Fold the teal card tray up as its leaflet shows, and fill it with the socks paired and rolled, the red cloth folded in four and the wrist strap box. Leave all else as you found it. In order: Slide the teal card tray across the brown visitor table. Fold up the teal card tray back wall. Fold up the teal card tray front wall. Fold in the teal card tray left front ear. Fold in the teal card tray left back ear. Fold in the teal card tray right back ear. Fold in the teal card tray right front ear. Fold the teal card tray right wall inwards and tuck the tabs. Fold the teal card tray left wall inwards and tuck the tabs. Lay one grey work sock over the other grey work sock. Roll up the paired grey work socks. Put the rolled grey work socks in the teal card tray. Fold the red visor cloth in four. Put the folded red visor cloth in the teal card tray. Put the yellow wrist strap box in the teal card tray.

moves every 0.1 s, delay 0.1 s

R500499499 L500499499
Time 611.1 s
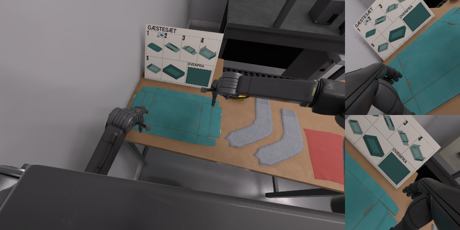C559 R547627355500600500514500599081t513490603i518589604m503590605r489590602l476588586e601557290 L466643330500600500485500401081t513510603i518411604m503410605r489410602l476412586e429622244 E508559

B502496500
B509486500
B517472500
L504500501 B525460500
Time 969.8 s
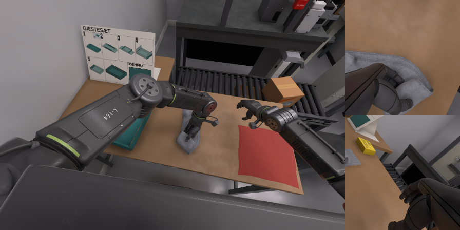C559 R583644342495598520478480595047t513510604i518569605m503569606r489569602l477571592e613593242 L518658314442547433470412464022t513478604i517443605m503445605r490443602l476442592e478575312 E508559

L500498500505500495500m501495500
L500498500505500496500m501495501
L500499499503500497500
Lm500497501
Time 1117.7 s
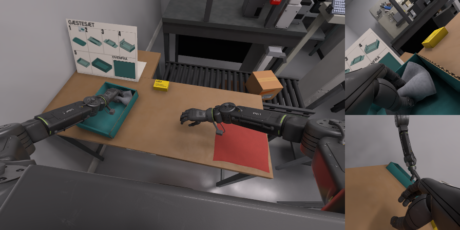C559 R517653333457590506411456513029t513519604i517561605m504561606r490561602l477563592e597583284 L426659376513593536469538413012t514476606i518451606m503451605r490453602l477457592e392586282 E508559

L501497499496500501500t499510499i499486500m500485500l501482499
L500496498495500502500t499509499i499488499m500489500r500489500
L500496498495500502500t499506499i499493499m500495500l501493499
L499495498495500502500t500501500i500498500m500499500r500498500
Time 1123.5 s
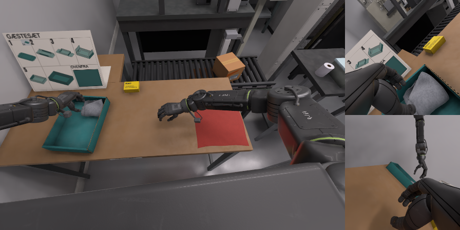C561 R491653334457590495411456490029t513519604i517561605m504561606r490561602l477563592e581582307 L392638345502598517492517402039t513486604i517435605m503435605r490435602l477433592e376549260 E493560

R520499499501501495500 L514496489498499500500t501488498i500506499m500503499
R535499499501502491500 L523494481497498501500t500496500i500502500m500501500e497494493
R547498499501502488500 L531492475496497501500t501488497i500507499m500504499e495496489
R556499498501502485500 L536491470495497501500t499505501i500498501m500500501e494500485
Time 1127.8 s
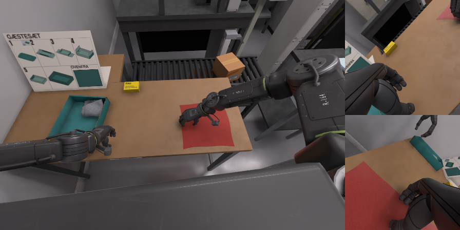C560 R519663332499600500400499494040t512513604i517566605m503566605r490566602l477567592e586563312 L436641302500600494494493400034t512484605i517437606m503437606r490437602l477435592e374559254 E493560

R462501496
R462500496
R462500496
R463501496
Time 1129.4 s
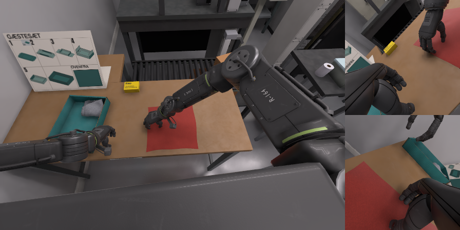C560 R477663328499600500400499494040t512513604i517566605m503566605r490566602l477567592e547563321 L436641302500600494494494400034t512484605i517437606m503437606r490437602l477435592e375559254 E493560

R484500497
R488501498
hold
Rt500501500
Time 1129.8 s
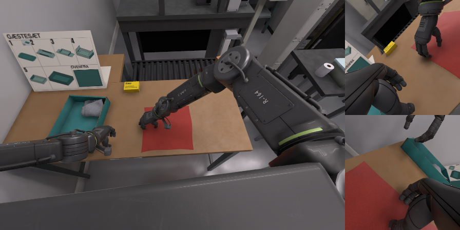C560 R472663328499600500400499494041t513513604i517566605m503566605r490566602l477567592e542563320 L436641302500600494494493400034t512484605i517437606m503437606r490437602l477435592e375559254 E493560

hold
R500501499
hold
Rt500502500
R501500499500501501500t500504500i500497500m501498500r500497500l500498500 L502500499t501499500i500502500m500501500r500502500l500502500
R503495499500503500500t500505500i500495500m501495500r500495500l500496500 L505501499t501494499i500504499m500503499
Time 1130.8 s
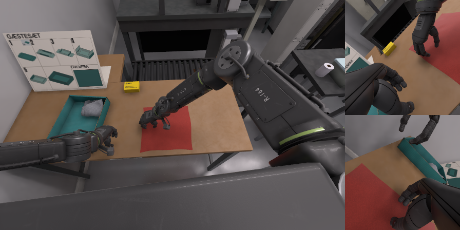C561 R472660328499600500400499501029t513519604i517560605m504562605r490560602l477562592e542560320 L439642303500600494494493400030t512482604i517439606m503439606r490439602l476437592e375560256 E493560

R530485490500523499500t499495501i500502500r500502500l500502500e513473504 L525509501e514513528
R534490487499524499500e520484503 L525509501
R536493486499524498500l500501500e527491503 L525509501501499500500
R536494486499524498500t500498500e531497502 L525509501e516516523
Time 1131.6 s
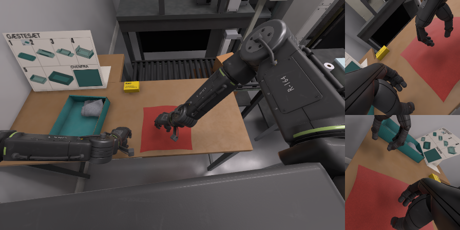C560 R489653321501600499411501546030t512518604i518560605m504561605r490561602l477563592e555550322 L452647304500600495496495400031t513482604i517439606m503439606r490439602l476437592e384568270 E493560

R535495485500524499500e543518492 L525510501501499500500
R535495485500524499500e545521489 L524509500
R534495486499524499500e545525485 L523510500502499500500
R532498486500524499500e543528483 L519510500
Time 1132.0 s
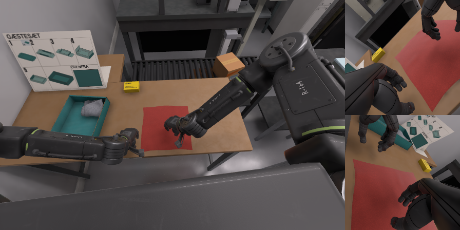C561 R501652317501600498428502569030t512518604i517560605m504561605r490561602l477563592e568555320 L460650304500600496497496400031t513482604i517439606m503439606r490439602l476437592e390573276 E493560

R531501486500524499500e539532480 L515512500503499500500
R528504486501524500500e534535478 L510512500
R526507486502525500500e530538476 L506512499503500500500
R523511487502525501500e524539475 L502511499
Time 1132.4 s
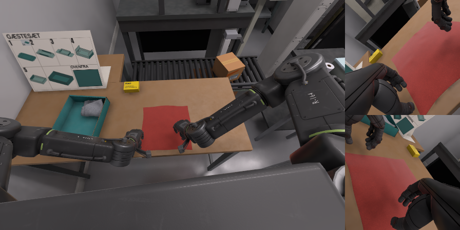C560 R510652313501600498447503585030t512518604i517560605m504561605r490561602l477563592e580564315 L464654305500600498498498400031t513482604i517439606m503439606r490439602l476437592e394578279 E493560

R522514487503525501500e517537477 L501510498503500500500
R521515487503524501500 L500510498
R517515486503523501500e508533479 L500510498503500499500
R507512486502519503500e518549458 L500508499
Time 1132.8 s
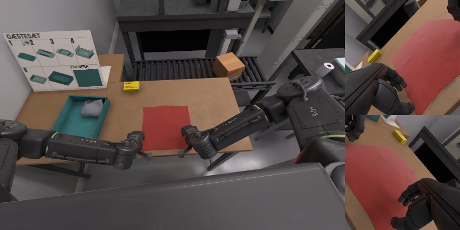C560 R516656309500600500471500596030t512518604i518560605m504561605r490561602l477563592e587575308 L464657305500600501498501400031t513482604i517439606m503439606r490439602l476437592e395580279 E493560

R509510491502516501500e530559434 L500506499
R512507495502511499500e529550437 L500504499501500500500
Re521530455
hold
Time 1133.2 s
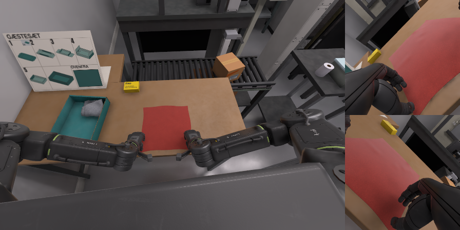C560 R519659307499600501487499599030t512518604i518560605m504561605r490561602l477563592e593591293 L465659305500600502498502400031t513482604i517439606m503439606r490439602l476437592e396582279 E493560

R504501501
hold
hold
hold
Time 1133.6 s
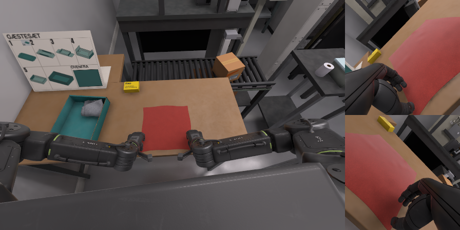C560 R520659307500600502488498599030t512518604i518560605m504561605r490561602l477563592e596594288 L464660305500600502498502400031t513482604i517439606m503439606r490439602l476437592e396582278 E493560

R499501498500499500500 L501501498
R499503498500497500500 L502503498
R498506498500495500500 L503506498
R498508499500494500500 L503508497
R499509499500495501500 L503508497
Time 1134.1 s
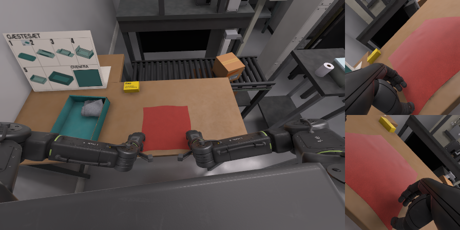C560 R520660307500600502487498599030t512518604i518560605m504561605r490561602l477563592e596594288 L465660305500600502498502400031t513482604i517439606m503439606r490439602l476437592e396583279 E493560

R499508499 L502508498
R500506499 L501506499
R500504499500499500500 L501504499
L500502499
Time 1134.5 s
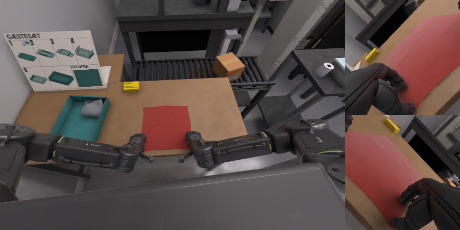C560 R520663307499600502482498598030t512518604i518560605m504561605r490561602l477563592e596594287 L465663304500600502498502400031t513482604i517439606m503439606r490439602l476437592e398584278 E493560

hold
hold
R500501501501500500500t501501500i500498500m500498500r500497500l500498500 L500501501501500500500t500498501i500504500m500504500r500503500l500503500
R500501502502500500500t500504500i500496500m500496500r500495500l500496500 L500501502502500500500t500496501i500507500m500506500r500505500l500505500
R499501503l500496500 L500501503r500505500l500505500
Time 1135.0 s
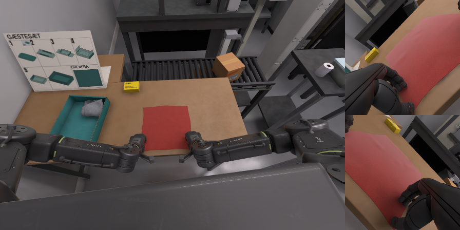C560 R520663307500600502481498598029t512518604i517560605m504560605r490561602l477562592e596594288 L466663304500600502498502400030t513482604i517440606m503440606r490439602l476437592e398585279 E493560

R499501504502500500500i500496500m500496500r500495500l500495500 L500502504502500500500t500494500i500507500m500506500r500505500l500505500
R499501505t500503500i500496500m500496500r500495500l500495500 L499502505t500493500i500507500m500506500r500505500l500505500
R499501505i500496500m500496500r500495500l500494500 L499502505i500507500m500506500r500505500l500506500
R499501505t501503500i500496500m500496500r500495500l500494500 L499502505t501494499m500506499r500505500l501506500
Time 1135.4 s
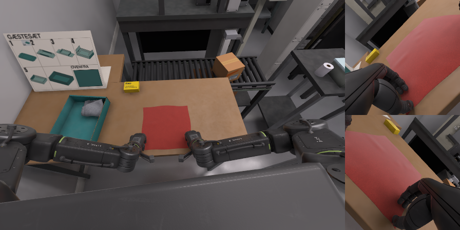C560 R519663308500600504481496598021t512522604i517555605m504555605r490554602l477557592e595594288 L466663306500600504498504400017t512478605i517449606m503447606r490446602l476444592e398585279 E493560

R500501504t501503500i500496500m500496500r500495500l500494500 L500502505t501493499r500505500l501506500
R500501504t501503500i500496500m500496500r500496500 L500501504r500504500
R500501504t500503500i500496500m500496500r500497500 L500501504t500496500m500501500l500502500
Rt500503500i500496500m500496500 L500501503t501495498i500506498m500501499r500504500l500503500
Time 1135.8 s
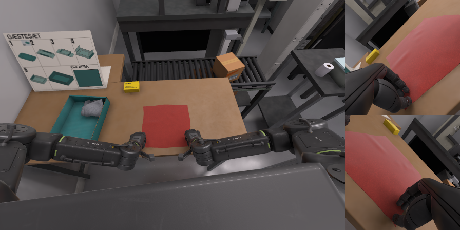C560 R519663309500600504481496598014t512524604i517551605m504551605r490549602l476550592e595594288 L466663307500600504498504400006t512472604i517453606m503453605r490451602l477450592e398584279 E493560

R500501502t500503500 Lt502482493i500513495m500506498r500508500l500507500
Rt500503501 Lt504473486i499518492m500508496
Rt500503501 Lt503479490i499512495m500507498
Rt500504500 Lt503486493i498511495m500503499l500502500
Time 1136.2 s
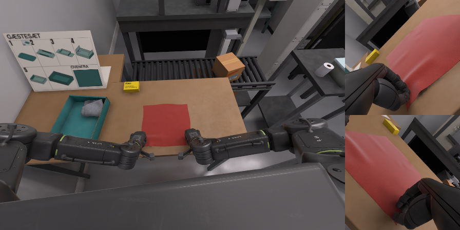C560 R519663310500600504481496598007t512527604i517547605m504547605r490547602l476549592e595594288 L466663308500600504498504400000t512463602i518458604m503457603r490458603l477456592e398585279 E493560

Rt501507498i500496499m500498500r500496500l500496500 Lt501507504i500495501m500496502r500493500l500494500
Rt503520492i499488496m500494498r500493500l500493500 Li501494501l500494500
Rt500501500i500501500m499500500r500501500l500498500 Li502494501r500494500
Rt500503499i500499499m500500499r500498500l501498499 Lt501503501i501495500l500497500
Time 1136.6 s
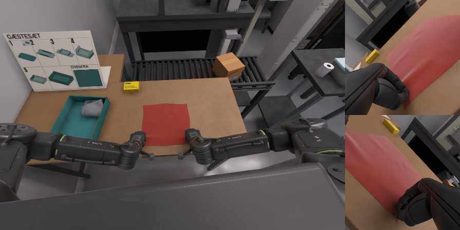C560 R519663311500600504481496598000t513535603i517543604m504545605r489544602l476546592e595594288 L466663308500600505498505400000t512465604i517455605m503455604r490455602l477454592e398584279 E493560

Rt500496502i501504501m500503501r500505500l500505500 Lt501503501i501497500
Rl500504500 Lt501504501i501499500
R500499499t500490502i501510501m500508501r500507500l500508500 L500499499t501510501i500497500m500495500r500495500l500495500
R500498499t501483501i500517500m500512500r500511500l500511500 L500497499t501517500i500492500m500489500r500492500l500494500
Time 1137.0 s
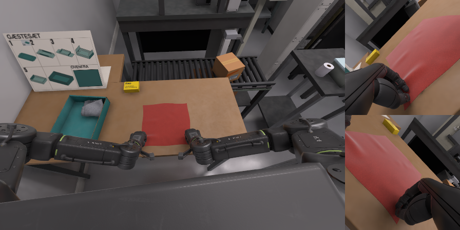C560 R519663310500600504481496598000t512535603i518545605m504545604r489545602l476546592e595594288 L466663308500600505498505400001t512466604i518451605m503454605r490453602l477451592e398584279 E493560

R500496499t501474500i500524499m500516500r500515500l500516500 L500496499t501524499i499487500m500487500r500488500l500489500
R500495499t501473498i499516499m500514500 L500495499t501525498i500486500m500485500r500485500l500486500
R500494500i500506500r500510500l501510500 L500494500t500511499l500487500
R500494501499501500500t499498500r500506500 L500494501499500500500t499501500
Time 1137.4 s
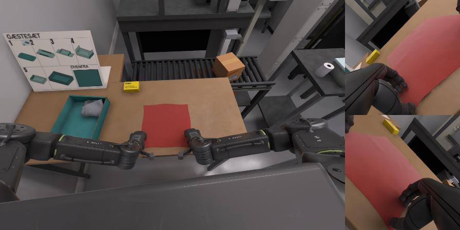C560 R519663310500600504481496598032t513517604i518564605m504559605r489558602l476560592e595594288 L466663308500600504498504400029t513484604i518441605m503443605r490444602l477443592e398584279 E493560

R500495503498501500500t499506501i500498501 L500495502498500500500t499495501
R500497505497502500500t499508501 L500497504497499500500
R499497506497502500500 L500497505496499500500
R499498506496502499500t500502500 L499498506496499500500
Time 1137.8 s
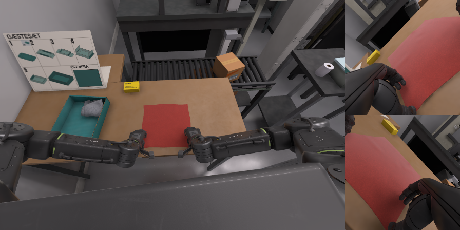C560 R519661311500600503482497598044t513509604i518566605m504565605r489566602l477567592e595593289 L465661308500600503498503400042t513489604i518434605m503435605r490434602l477432592e397583279 E493560

R499498506496502499500 L499498506496499500500t500499500
R500498506496502499500 L499498506496500500500
R500499506496502500500 L499499506496500500500
R500500506497502500500 L499500505496500500500
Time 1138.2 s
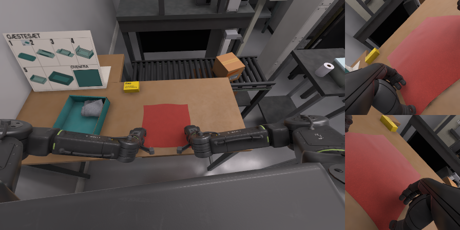C560 R519661313500600499484501599041t512512604i518566605m504565605r489566602l477567592e595592290 L465661310500600499499499400041t513488604i518434605m503435605r490434602l477432592e397582280 E493560

R500501505497502500500 L499502504496499500500
R500503503 L500503502
R500504501498501499500 L500504501
R500504500 L500504500499500500500
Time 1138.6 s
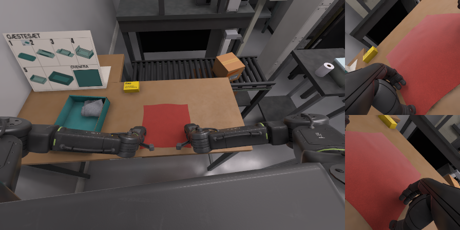C560 R519661315500600495487505599041t512512604i518566605m504565605r489566602l477567592e594592291 L465661311500600494499494400040t513487604i518434605m503435605r490434602l477432592e398581281 E493560

R500504499 L500504499
R500503499499500500500 L500503499
R500503499 L500503499
R500503499 L500503499
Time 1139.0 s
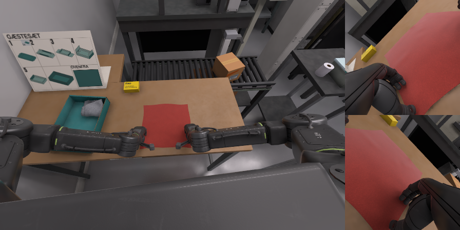C560 R519662315501600494487507599041t512512604i518566605m504565605r489566602l477567592e594592291 L465662312500600493499493400040t513487604i518434605m503435605r490434602l477432592e398581281 E493560

hold
R500502499
hold
hold
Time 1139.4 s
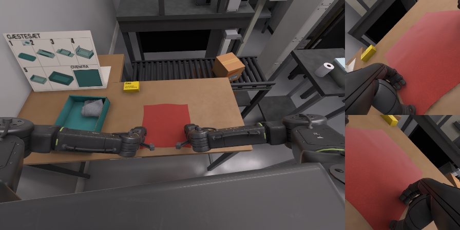C560 R519663315501600493487507599040t512512604i517566605m504565605r489566602l477567592e594593291 L465663312500600494499494400040t513487604i518434605m503435605r490434602l477432592e398582282 E493560

R500502498t500495500i500506500m500506500r500505500l500506500 Lt500502500i500498500m501497500r500498500l500498500
R501502496i500508500m500508500r500506500l500505500 L500502498
R501502495501500500500i501509500m500508500l500504500 Lr500498500
R501502495502500500500i501507500m500506500l500502499 L500502497501500500500i500497500m500498501
R501502495503500500500i501505500m500504501 L500502497503500500500m500498501
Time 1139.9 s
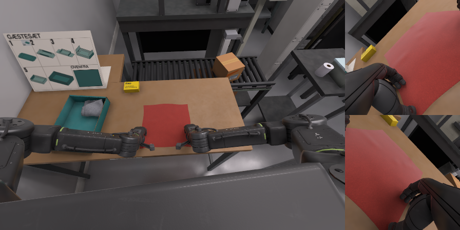C560 R519663315501600494487506599050t512508604i517571605m504571605r489571602l477572592e594593291 L465663312500600494499494400043t512489604i518433605m504433605r490433602l477430592e398582282 E493560

R501503496504500501500 L500503497505500500500e501503499
R501503496505500501500 L500503497505500500500e501503499
R501503497505500501500i500499500 L500503498505500500500i499499501
Ri499497500m499500501 L500503498504500500500
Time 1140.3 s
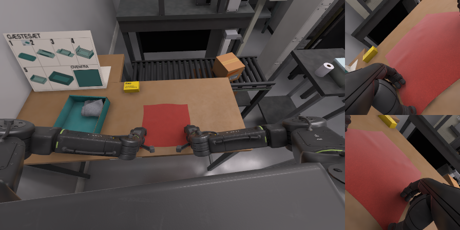C560 R519663314500600498487502599055t512508604i518575605m504574605r489572602l477574591e594594290 L465663311500600498499498400045t512489604i518432605m504432605r490432602l477430592e398582281 E493560

hold
R500502499i500498500m499499501
Rt501499501i500499500m500498501 Li500501500
Ri500499500 Lm499500501
Rm500498500 Lt501500501
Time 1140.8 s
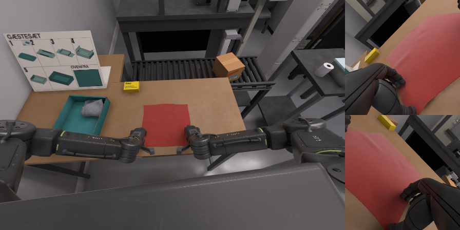C560 R519663314500600501487499599053t512508604i518572605m503574605r489572602l477574591e594594289 L465663311500600502499502400045t512489604i517431606m504431605r490432602l477430592e398583281 E493560

Rt501503500i500497500m500497500r500497500l500496500 Lt501497500m500502500r500503500l500501500
R500502500t500508500i500492500m500492500r500492500l500490500 L499502500t501491501i501507500m500508500r500508500l500507500
R500502501t500511500i500488500m500488500r500488500l500487500 L499503502t501488500i501512499m500512499r500511500l500511500
R500502503t500511500i500488500m500488500r500488500l500488500 L499503503t500491500i500509499m500508500r500504500l500507500
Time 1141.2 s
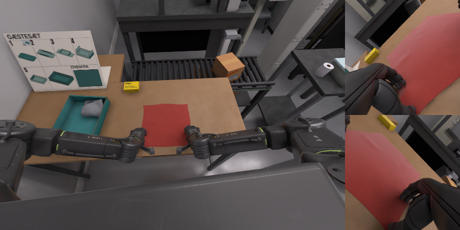C560 R519663314500600501487499599046t512510605i518567605m503569606r489567602l477567591e594594289 L465663311500600501499501400039t512487605i518435606m503436606r490437602l477434592e398583281 E493560

R500503504t501511500i500495500m500489500r500495500l500494500 L500503505t501483496i500509498m500504499r500504500l500505500
R500503504t501509500i500495500m500494500r500495500l500497500 L500503505t503468488i499515495m500507497r500505500l500505500
R500503504t501504500m500496500 L500502505t505461481i499520493m501511496
R500503504i500499500m500499500r500497500l500498500 L500501504t504471485i499517494m500510497r500505500l500505500
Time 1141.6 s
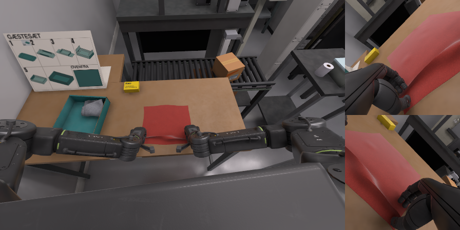C560 R519663315499600500487499599026t512519605i518558605m503557606r489558602l477559591e594594290 L465664313500600501499501400002t514463599i517450603m503446603r490444602l477442592e399583281 E493560

R500503504t502516496i500492498m500495499r500494500l500494500e497498504 L500500503t503486493i500512496m500506499r500505500l500505500
R500503504t503529490i500486496m500492497r500494500 L500500503t502492497i500510497m500502500r500505500l500505500
R500502504t503530488i499485495m500491497l500495500 Lt501499500i500507498m500501501r500505500l500504500
R500501504t501514495i499492498r500496500l500496500 Lt500502502i500505499m500500501l500503500
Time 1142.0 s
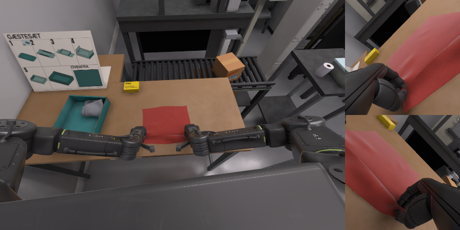C560 R519664316500600501487499599001t514536601i518548603m503551603r489552602l477553591e593594290 L465664314500600502499502400000t514459598i517450603m503451602r490450602l477448592e399583281 E493560

R500500503t500503499i500497499m500498500r500497500 Lt500505503i500503500m500499501r500502500
Rt500500501i500498500m500499501r500497500l500497500 L500501500t500507503i500502500m500499501l500502500
Rt500498501i500499500r500497500l500497500 Lt500506503i500501501r500502500
Rt500496502i500500501 Lt500505502i500500501m500499501
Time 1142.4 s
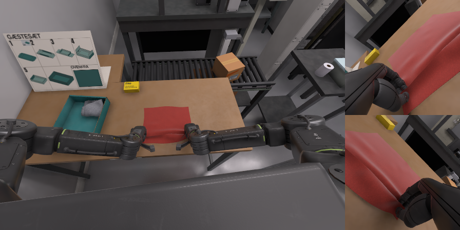C560 R518664317499600501487499599001t513536601i517549604m503549604r489548602l477549591e593593291 L465664314500600502499502400001t513465601i517451604m503451604r490452602l477451592e399583281 E493560

R500501500t500496502r500498500l500498500 Lt500504502i500499501
Rt500496502m500500501 Lt500503501l500501500
Rr500498500l500499500 Lt500503501m500500501r500501500
Rt499497501l500499500 Ll500501500
Rm500500501l500498500 Lt500504501
Rt500507498i500496499m500497500 Lt501493498i500504499m500502500
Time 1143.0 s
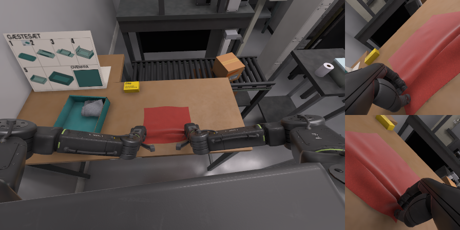C560 R518663317499600501487499599003t513532603i517548604m503548604r489545603l476547591e593593291 L465664314500600502499502400004t513468603i517452604m503451604r490455602l477452592e399583281 E493560

Rt502521491i500489496m501494498r500499500 Lt502480491i500511496m500506498l500501500
Rt505533480i499482491m501490495 Lt505468481i499518492m500509496
Rt505533479i499481491m501490495r500498500l501499500 Lt505469480i499518491m500509496r500501500l500502500
Rm500489495 L500501499r500502500
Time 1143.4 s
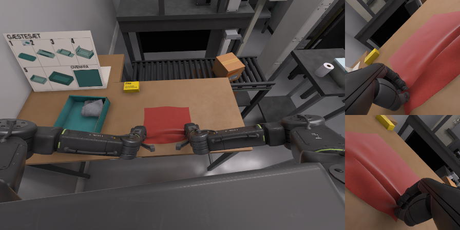C560 R518663317499600501487499599000t514534603i518546604m504546604r489544603l476545591e593593291 L465664314500600502499502400000t514463602i518454604m503455603r490455602l477453592e399583281 E493560

Rt505533479 Lt504471480i497519491l500502500
R501501499t505533478i499480490r500499500l500499500 Lt504471480m501506497r500502500
Ri499479490m501488495r500498500l500498500 L499500499i498520490
R501501499t506534478 Lt505471480m501507497r500502500l500501500
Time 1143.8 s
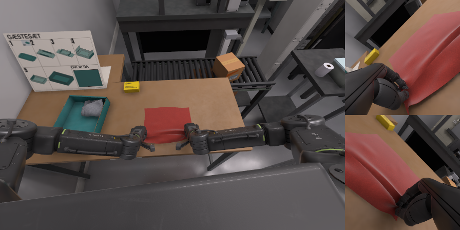C560 R518663317499600501487499599000t513535603i517546604m502546604r489542603l477544591e593593291 L465664314500600502499502400000t514461601i518453604m503457603r490457602l476455592e399583281 E493560

Li499521490
Rt506535477i499478489m503489494r500499500l500498500 Lt505470480
Rm503489494r500499500 Ll501501499
Rm503488494 Li499522490
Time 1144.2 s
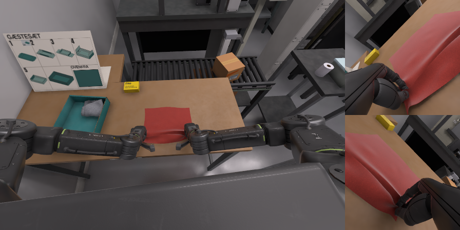C560 R518663317499600501487499599000t513534603i517546605m501544605r489540603l477542592e593593291 L465664314500600502499502400000t514461602i517453605m502458603r490459602l476456592e399583281 E493560

Rr500499500 Lt505470479i499523489m502507497r500501500l500501500
Rt506536477 Ll500501500
Lt505469479
Lm502508496l500501500
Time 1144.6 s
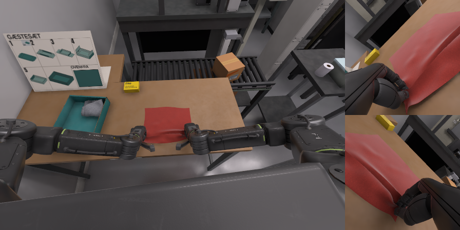C560 R518663317499600501487499599000t515534603i518546605m508544605r489539603l477541592e593593291 L465663314500600502499502400000t514461602i517453605m503458603r490459603l477457592e399583281 E493560

R501501499
R501499500 L500499500
R501496500 L500496500499500501500
R500491500499500499500 L500492501
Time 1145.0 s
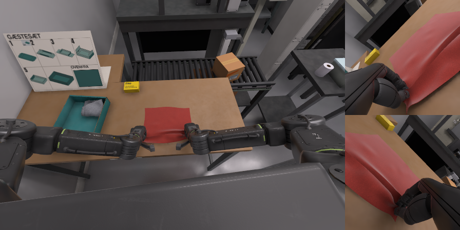C560 R518663317499600501487499599000t515535603i518546605m507545605r489539603l477541592e593593291 L465663314500600502499502400000t514461602i518453605m507457604r490460602l477458592e399583281 E493560

R500485500 L500487502499500500500
R500478501500500500500 L500481502
R500473502501500500500 L499476503
R500470503 L499472504501500500500e494484504
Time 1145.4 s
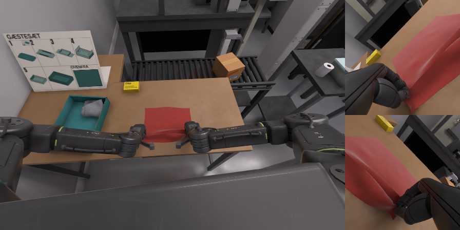C560 R518659317500600500487500599000t515535603i518546605m507545605r489539603l477541592e594592291 L465660315500600501499501400000t514461602i518453605m507457604r490460602l477458592e398581281 E493560

R500468504502500500500 L499470505
R500468505e504483512 L500469504
R498467505502500501500e498469526 L500469504502500500500
R499467504e491449542 L500468504
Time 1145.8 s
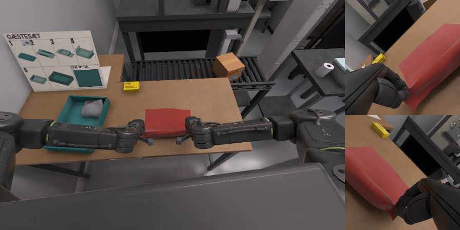C560 R518649319500600502487498599000t515535603i518546605m507545605r489539603l477541592e596589293 L465651316500600501499501400000t514461602i518453605m507457604r490460602l477458592e396576282 E493560

R500466504502500500500e486436548 L499468504
R501466504e484433544 L499467504502500500500
R502465504e484436535 L499467504
R503464503501501499500e486442526 L500466502
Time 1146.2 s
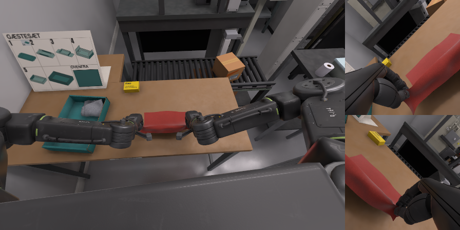C561 R518639320498600504486496599000t515535603i518546605m507545605r489539603l477541592e593573305 L465641318500600503500503400000t514461602i518453605m507457604r490460602l477458592e394571283 E493560

R502463502e490447519 L500465501502500500500
R502463501501500499500e492452513 L501465501
R501463502501500499500e493456509 L500465502
R500464502e496460505 L500465502501500500500e496479503
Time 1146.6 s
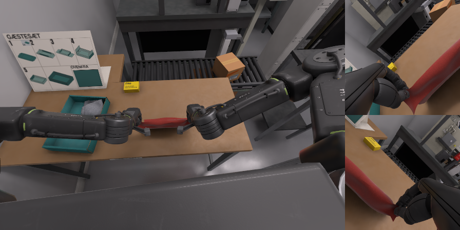C560 R518630321499600505487495599000t515535603i518546605m507545605r489539603l477541592e590557312 L465632319500600505500505400000t514461602i518453605m507457604r490460602l477458592e392566283 E493560

R500465502501500500500e498464502 L500465502e498474505
R500466501501500500500e500469500 L500466501502500501500e499468508
R500469500e502473498 L500468501e501465508
R500473500501500500500e501475498 L501471500e501464508
